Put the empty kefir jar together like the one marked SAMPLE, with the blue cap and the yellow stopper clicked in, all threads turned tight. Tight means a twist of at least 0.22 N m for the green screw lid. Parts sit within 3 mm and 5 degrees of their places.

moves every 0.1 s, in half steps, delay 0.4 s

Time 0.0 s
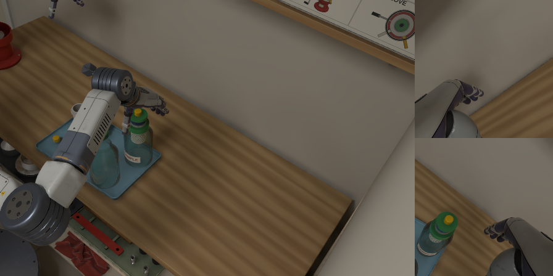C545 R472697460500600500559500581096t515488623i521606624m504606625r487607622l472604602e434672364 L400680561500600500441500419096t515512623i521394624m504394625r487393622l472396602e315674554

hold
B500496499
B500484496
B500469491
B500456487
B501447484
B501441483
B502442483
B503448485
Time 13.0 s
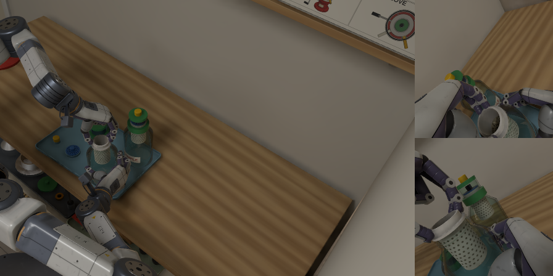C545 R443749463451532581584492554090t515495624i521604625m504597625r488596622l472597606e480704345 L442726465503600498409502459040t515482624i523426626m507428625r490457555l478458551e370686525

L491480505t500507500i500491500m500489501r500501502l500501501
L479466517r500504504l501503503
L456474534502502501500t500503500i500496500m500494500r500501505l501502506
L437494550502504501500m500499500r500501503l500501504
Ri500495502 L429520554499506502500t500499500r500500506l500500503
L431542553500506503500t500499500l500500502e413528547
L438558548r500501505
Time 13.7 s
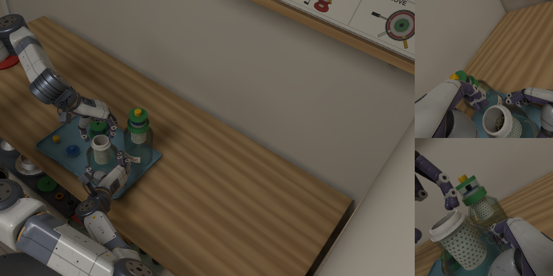C545 R443749462451532581584492554090t515495624i521603625m504597625r488596622l472597606e480704345 L440722467503600498409502459056t515489625i524418626m507419626r490458557l478459552e368684526

L444566543502504501500r500500502l500500502
L452576536502504501500r500500501
L458582531500504503500
L468582526500504503500l501500501
L475576519502504501500
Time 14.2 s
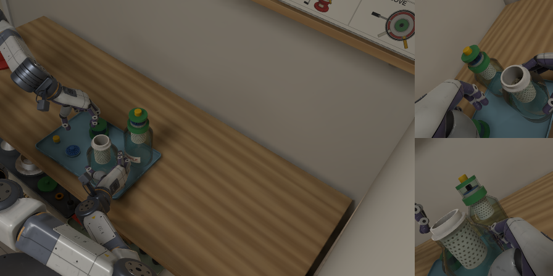C545 R443749462451532581584492554089t515497624i521604625m504599625r488596622l472597606e480705345 L422728480502600499407501463056t515489625i523417626m507418626r490460565l478460557e348690538

L484562511
L494544505502502501500l500501501e486522502
L498524503e494506501
hold
hold
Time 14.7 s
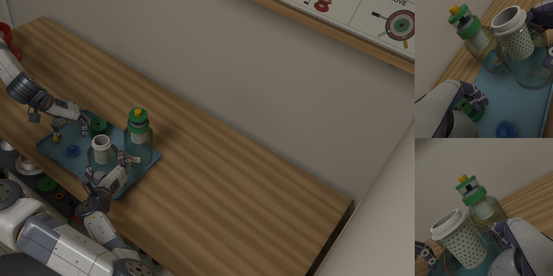C545 R443749462451532581584492554089t515497624i521604625m504599625r488597622l472597606e480704345 L412749488500600500406500467056t515489625i523418626m507418626r490460566l479460559e332704542

L500500500
L500504500t500494500i500505500m500506500
L500522500t500488500i500511500m500512500
Rm500492501r500499500 L500540500i500512500m500512500
L500546500t500491500i500506500m500506500
L500538500t500497500i500505500m500503500
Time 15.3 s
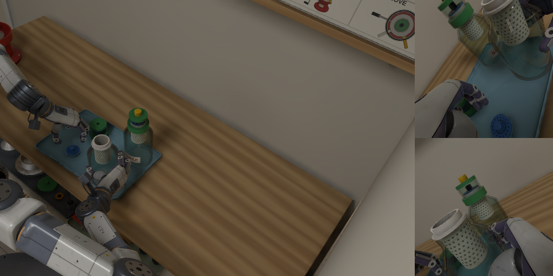C545 R443749463451532581584492554089t515497624i521604625m504599625r488597622l472597606e480704345 L411755488500600500405500468056t515489625i523418626m507418626r490460566l478461560e330707542

Rr500497500 L500522500t500500499m500502499
Lt500495499i500506499m500505499r500500499l501499499
Lt500498500i500501500m500501500r500500501l501500500
hold
Lt500497500i500499500m500504500r500500501
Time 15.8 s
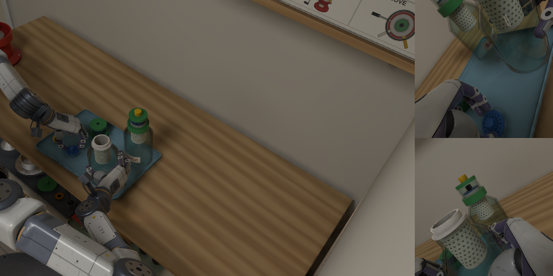C545 R443749462451532581584492554089t515497624i521604625m504599626r488596622l472597606e480704345 L411764488500600500405500468032t515477625i523429626m507430626r490460566l478461560e330713541

Lt500496500
Lt500495500i500501500m500505500
Lt500496500m500505500
Lt500496500m500505500
Lt500496500m500505500
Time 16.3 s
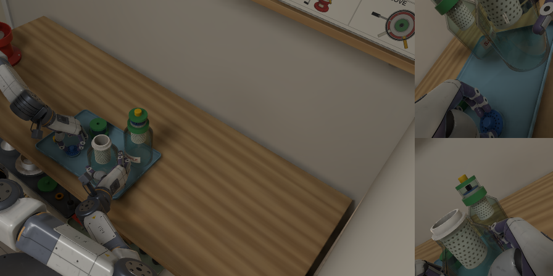C545 R443749463451532581584492554089t515497624i521604625m504599626r487596621l472597606e480704345 L411765488500600500405500468027t515474624i523432626m507432625r490460567l479461560e330713541

Lt499496500m500505500
Lt499496500i500499500m500505500
Lt500497499i500503499m500501499r500500499
Lt501493498i500505499m499503498r500500497l500500498
Lt501488495i499507498m499505496l500500497
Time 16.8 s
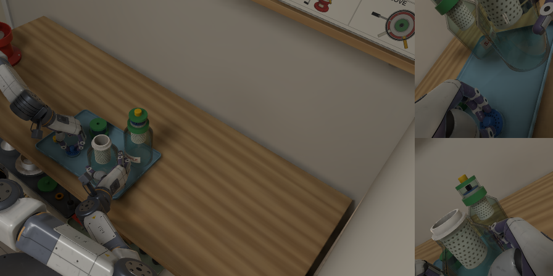C545 R443749463451532581584492554089t515497624i521604625m504599626r487596621l472597606e480704345 L411765489500600500405500468016t516468624i523433626m507441625r490460567l479461560e330713541

Lt501489496m499506497r500500497l501500497
Lt500489496i500504499m500507497r500500497l501500497
L502492501t500489496i500503499m500507497r500500497
L502478501t500489497r500500497l500500497
L504454498t499493498i500501500m500505498r500500497e506470505
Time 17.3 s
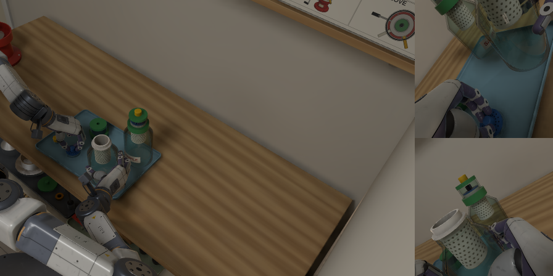C545 R443749463451532581584492554089t515497624i521604625m504599626r487596621l472597606e480704345 L411765488500600500405500468009t516465624i523438624m506442625r490460564l479461558e330713541

L508430493500502500500l500500498e514454505
L515412487500504500500r500499497l500499498e527444501
L525404481e540440498
Re500498503 L534406473500504500500e550438491
L540408468500504500500
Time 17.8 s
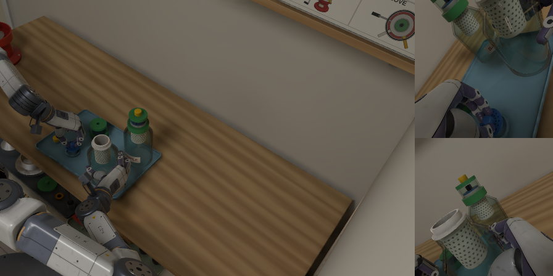C545 R443749463451532581584492554089t515497624i521604625m504599626r487596621l472597606e480704345 L411758488500600500405500468008t516464624i523439624m506442625r490460560l479461554e330710541

L546414463499504502500i499502500m499506498r499499499l500499499
L553418460499504502500
L557428456500504500500t499492498i499503499
L562434452500504500500i500503499m500507497r500498499l500499499
L566448447498504499500t499493498m500506497e571462456
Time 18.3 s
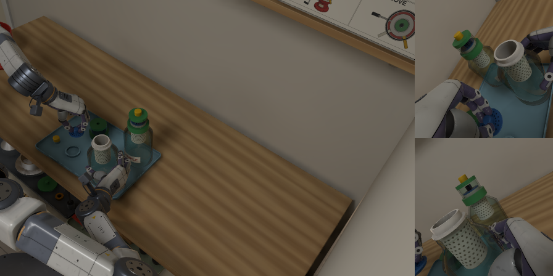C545 R443749463451532581584492554089t515497624i521604625m504599626r487596621l472597606e480704345 L419733482500600501404500471008t516464624i523439624m506442625r491459557l479460552e341695540

L565466449500504497500e564470456
Rt499521501i501495502 L552488459e551484463
L536506472500502500500t499491497
L518510486t499490497
Li499503499m500506497
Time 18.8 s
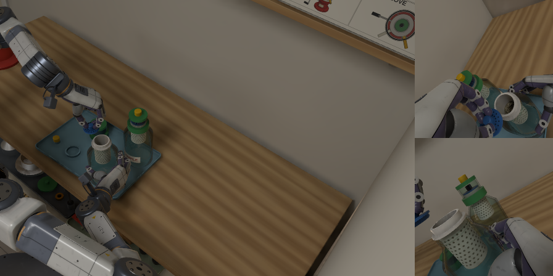C545 R443749463451532581584492554089t515497624i521604625m504599626r487596621l472597606e480704345 L436716469500600500403500475008t516465624i523440624m506443625r490457556l478458551e360683531

hold
hold
Lt499492498i500502500m500506498
hold
L498506503500500497500
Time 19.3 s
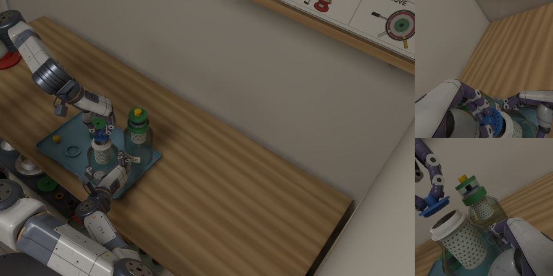C545 R443749463451532581584492554090t515497624i521605624m504598626r487596621l472597606e480704345 L442717464500600500403500476008t516464624i523440624m506443625r490457556l478458551e369681525

L496514505498500496500i500502499
L498520503498500496500
L500518500
L500514500
L498512499
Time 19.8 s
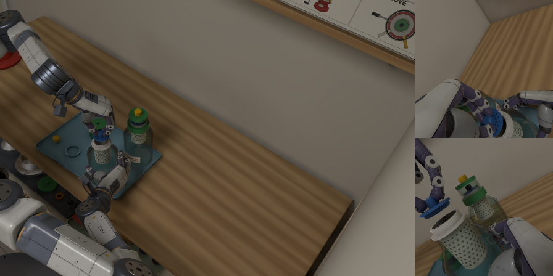C545 R443749462451532581584492554090t515497624i521605624m504598626r487596621l472597606e480704345 L442718465501600500403501476008t516464624i523440625m506443626r490457556l478458551e368681525

L500514500
L500516500
L500518500
L500524500t499490497i499503499
Lt499489496i499504499m500507497
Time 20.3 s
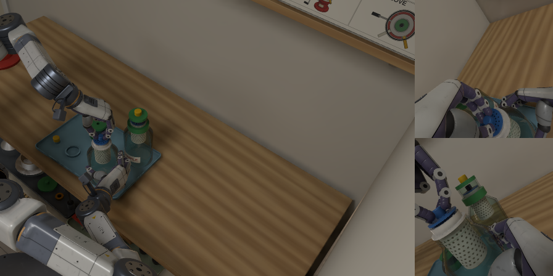C545 R443749463451532581584492554090t515497624i521605624m504598626r487596621l472597606e480704345 L442722465502600499403502476008t516465624i523440624m506443626r490457556l478458551e368685527

Lt501487495i499503499
L502516501
L500506500
L500500500
L500494500
L500494500
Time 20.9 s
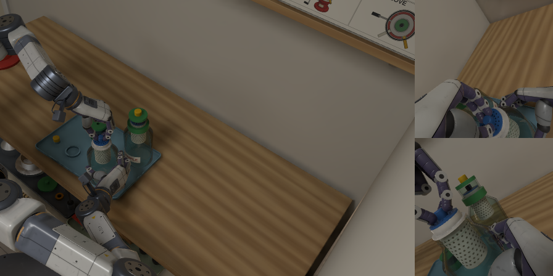C545 R443749462451532581584492554090t515497624i521605624m504599626r487596621l472597606e480704345 L442722465503600499403503476008t516465624i523440624m506443625r490457556l478458551e368686527

Lt499492498i500502500m499506498
L500498500
Lm499506497
hold
L500504500
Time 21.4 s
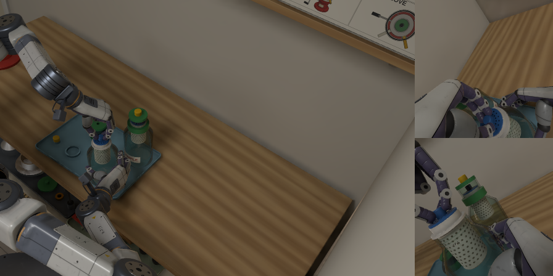C545 R443749462451532581584492554090t515497624i521605624m504599626r487596621l472597606e480704345 L442722465502600499403502476008t516464624i523439624m507443626r490457556l478458551e368685527

L500506500
L500506500
hold
hold
L500500500t500496499i500501500m500502499
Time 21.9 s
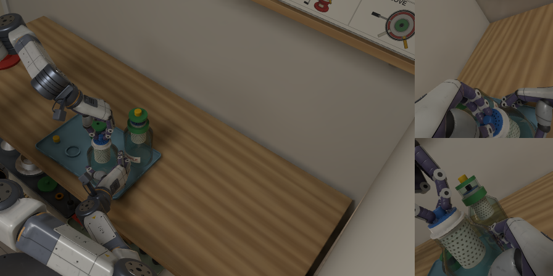C545 R443749463451532581584492554090t515497624i521605624m504599626r487596621l472597606e480704345 L442722465502600499403502476008t516464624i523439625m506443625r490457556l478458551e368685527

Lt500501500i500501500m500501500
Lt500502500i500498500m500498500
Rt500521501i499494502r500498501 L500496503t500504500i500496500m500496500
L496480512500496500500t499511500i500488500m500486500r500501502l500501501
L492468527500490500500t499523500i500478500m500479499r500503503l501502505
L485488552500482500500t499527500i500475500m500477500r500501505l500501504
L480522575500474503500i500483500m500480500r500501503l501502504e458508528
L477546583500470503500r500499505l500501504e454518530
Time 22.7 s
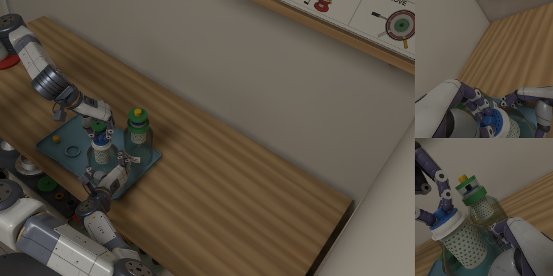C545 R443749463451532581584492554090t515497624i521605624m504599626r487596621l472597606e480704345 L442722465502600499403502476012t516467624i523438625m506441625r490457556l478458551e368685527

L479556580500470500500r500501505l501501504e456526527
L480562575500470500500t500501500r500501505l500499503
L480564575502468501500l501500502
L479566573500468503500l500500501
L479566573500470503500
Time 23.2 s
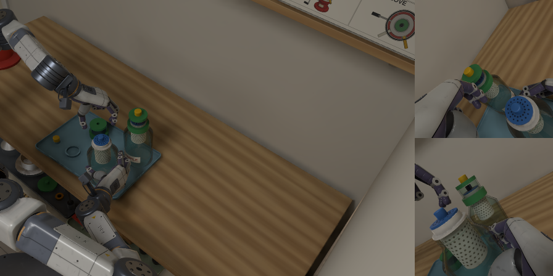C545 R443749463451532581584492554090t515497624i520605625m504599626r487596622l472597606e480704345 L438723479501600500409501459068t515495624i524411625m506412625r490459561l478461556e359685532

L481562571502472501500
L482554562502474501500
L485540549500478500500e475516509
L489526537500486500500e482506507
L494512521502492501500
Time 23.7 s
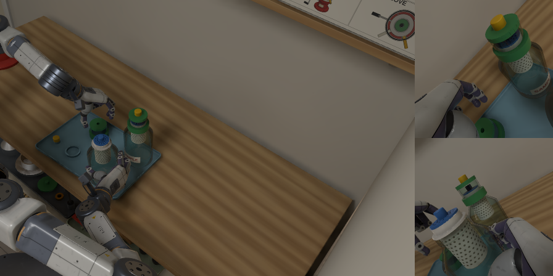C545 R443749462451532581584492554090t515497624i520605624m504599626r487596622l472597606e480704345 L432740499500600500424500435070t515496624i524411625m506411625r490460566l479461559e349695538

hold
L500498500500500500500
L501498498
L500502500
L500516500
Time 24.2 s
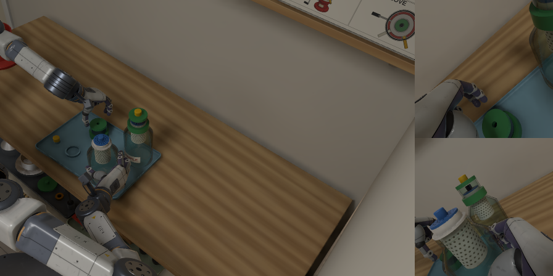C545 R443749463451532581584491554090t515497624i520605624m504599626r487596622l472597606e480704345 L428750511500600500436500423070t515496624i524411625m506411625r490460566l478461560e343699540

L500530500
L502534501
L500534500
L500532500
L500526500
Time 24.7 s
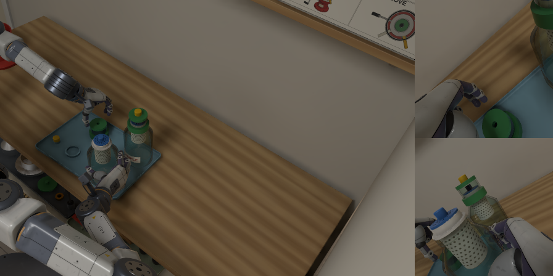C545 R443749462451532581584492554090t515497624i520605624m504599626r487596622l472597606e480704345 L428751511500600500436500423070t515496624i524411625m506411625r490460566l478461560e343700540

L500516500
L500506500
hold
hold
Rt499524501i501492502 Lt500495500i500506500m500505500
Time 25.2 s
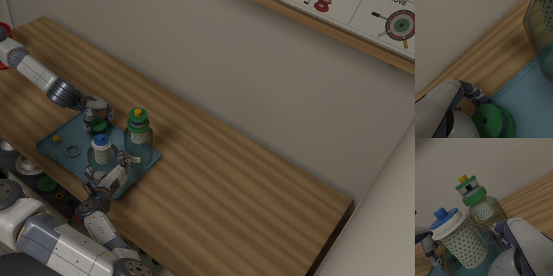C545 R443749463451532581584492554090t515497624i520605624m504599626r487596622l472597606e480704345 L429759511500600500436500423070t515496624i524411625m506411625r490460566l478461560e343705539

Rt500529500i501490503m500491500r500497500
Rt500530500i501490503m500490500 Lt500495500m500505500
Lt500495500i500505500m500505500
Rr500496501 Lt500495500i500505500m500505500
Li500505500m500505500
Lt500496500i500505500m500505500
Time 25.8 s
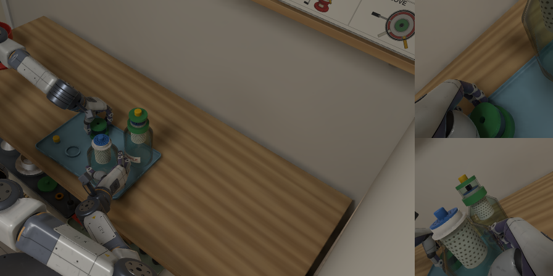C545 R443749462451532581584492554089t515497624i521603625m504599626r487596622l472597606e480704345 L429760511500600500436500423063t515493624i524415625m506414625r490460566l478461560e343706539

Rr500497500 Lt500501500i500499500m500505500
Lt500499500i500501500m500501500
Lt501489499i500504500m500504499r500500499l501500499
Lt501478497i499510499m500508498r500500497l501500497
Lt502472495i499513498m500512497
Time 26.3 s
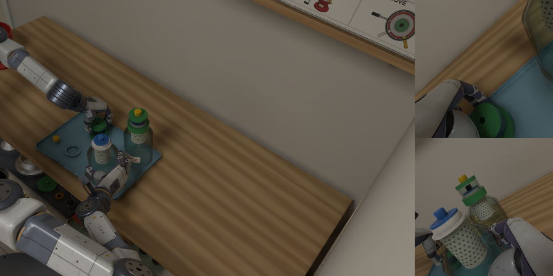C545 R443749462451532581584492554089t515497624i521604625m504599626r487595622l472597606e480704345 L429760511500600500436500423053t515489624i524421625m506421625r490460566l478461560e343705539

L500498500r500500497
L500492500t502473494i499515497m500514496r500500497l501500497
L500480500t501473495
L501456496500492500500r500500497e512474497
L503432490500484500500r500500497l500500498e524458495
L507414478500474500500
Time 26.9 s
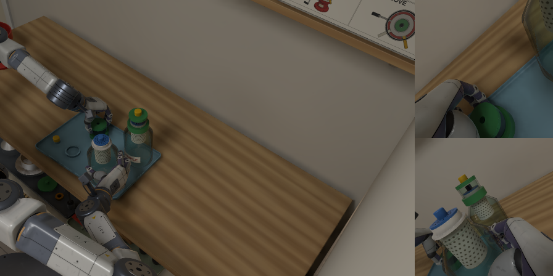C545 R443749462451532581584492554089t515497624i521604625m504599626r487595622l472597606e480704345 L429760511500600500436500423049t515486624i524421625m506422625r490460563l479461557e343705539

L510410467500466500500e558450477
L514410455500462500500t503472495i498514498r499499498l500499499e567420466
L517414448500462500500e567390453
L517418442500462503500e561378441
L519420436500462503500r500499499l500499499e559376424
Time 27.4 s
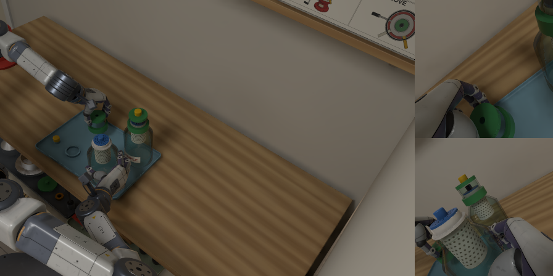C545 R443749463451532581584492554089t515497624i521604625m504599626r487596622l472597606e480704345 L429747509500600500445500416049t515487624i525422625m506422625r491460559l479461553e348698538

L521428430500462500500e554386413
L522432426500462500500e548394401
L523440421500462500500t502473494r500498499l500499499e546416397
L523448417500462500500e548442398
L525462416499464502500e549468407
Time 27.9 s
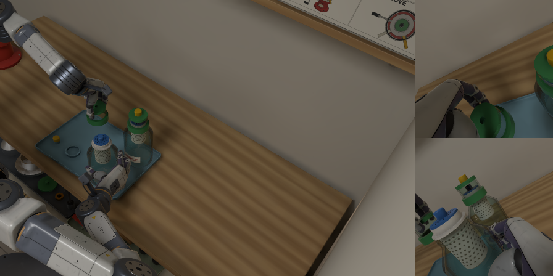C545 R443749463451532581584492554089t515497624i521604625m504599626r487595622l472597606e480704345 L433724495500600500477500403049t515486625i524422625m506422625r490460557l479460552e364671524

L523478421499468502500
L518496438500476500500
L513506457500484500500
L506508479498490499500
hold
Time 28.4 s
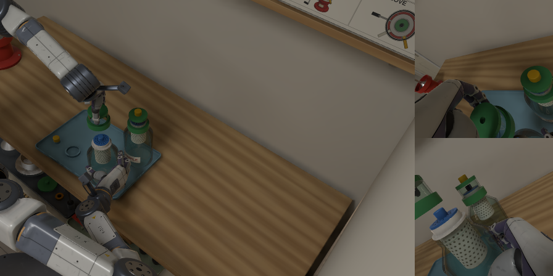C545 R443749463451532581584492554089t515497624i521604625m504599626r487596622l472597606e480704345 L439709474500600500512500401049t515486624i524422625m506422625r490457556l478458551e377652498

hold
L500500500500502500500
L500500500
L500504503
L499510504501500498500
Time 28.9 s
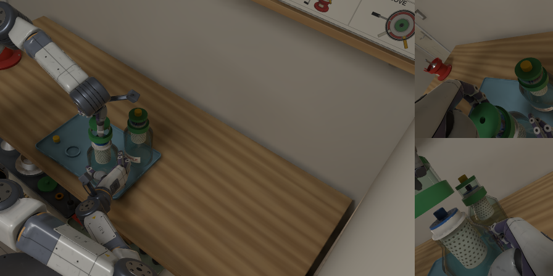C545 R443749463451532581584492554089t515497624i521604625m504599626r487596622l472597606e480704345 L442710464500600500526500404049t515486624i524422625m506422625r490457556l478458551e384653489

L499522504
L499530502
L500532500
L501530498
L500526500
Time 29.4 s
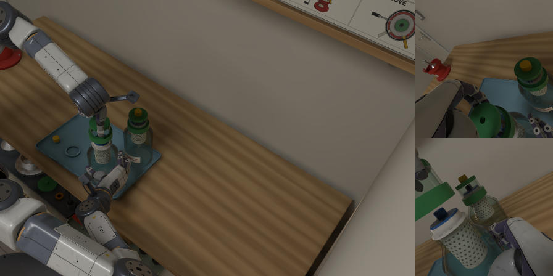C545 R443749463451532581584492554089t515497624i521604625m504599626r487596622l472597606e480704345 L442711465500600500526500403049t515486624i524422625m506422625r490457556l478458551e384653489

L500522500
L500514500
L500510500500504500500
L500506500500526500500
L502502501500554500500e476484525
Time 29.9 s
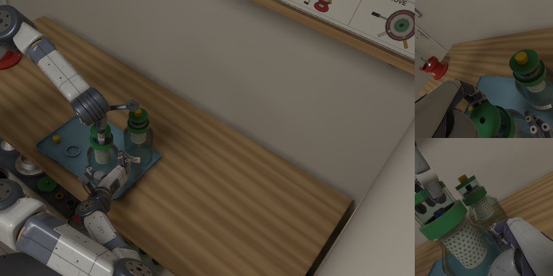C545 R443749462451532581584492554089t515497624i521604625m504599626r487596622l472597606e480704345 L442718465501600500526500403049t515486624i524422625m506422625r490457556l478458551e386657491

L502502501500580500500
L502502501500596500500e460506568
L502502501500602500500e458528584
L502502501500602500500
L503502500498604499500
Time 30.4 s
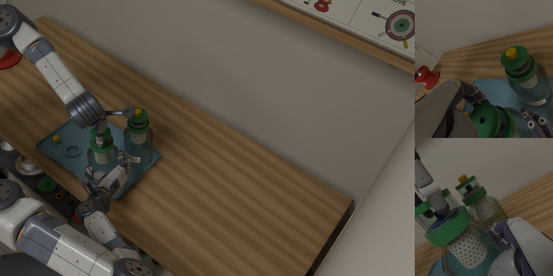C545 R443749463451532581584492554089t515497624i521604625m504599626r487596622l472597606e480704345 L442721465501600500507500400049t516486624i524422625m506422625r490457556l478458551e384656493

L501502498498602499500e442536579
L500502500500602500500
L500502500500602500500
L501502498498600499500e454558556
Rt499530500i499491503m501490500r501496501 L500502500498594499500
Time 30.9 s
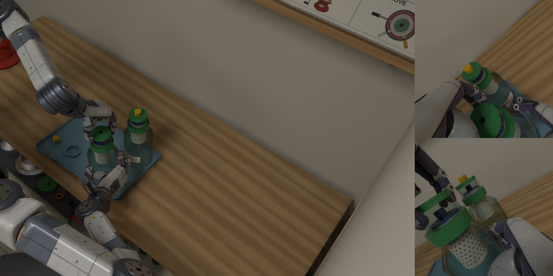C545 R443749462451532581584492554089t515497624i521604625m504599626r487596622l472597606e480704345 L443721464500600499425500434049t516487624i524422625m506423625r490457556l478458551e372661513

L501502498500592500500
L501502498500590500500
Ri500490503r500498500 L500504500500592500500e516558505
L500504500500594500500
L501502498500598500500
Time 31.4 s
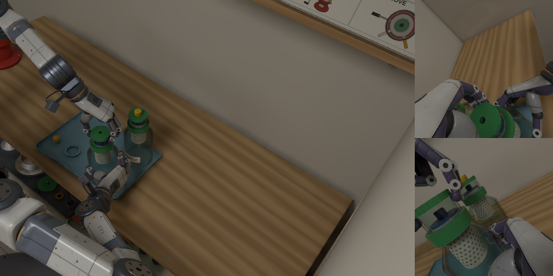C545 R443749462451532581584492554089t515497624i521605625m504599626r487596622l472597606e480704345 L443721464500600499402500519049t516487624i524422625m506423625r490457556l478458551e360675529

L498502499499604502500e560542465
L498502499499604502500t500472494i498515497m501512497
L498502499500604500500
L498504499502606501500e572486432
L498504499502606501500e563446428
